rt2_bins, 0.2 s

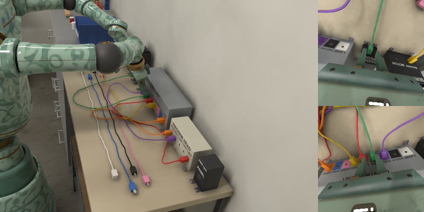R 599 -43 75, 32 0 -95, 1 100 0, 26. L 599 163 74, 34 1 -94, -3 100 0, 26. Base. Camera 211 -1048 705, 36 76 -54, 93 -35 12

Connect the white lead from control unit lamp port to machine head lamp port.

0 112 109 139 128 128 110 195 115 134 139 128 128 149 195 128 128 128
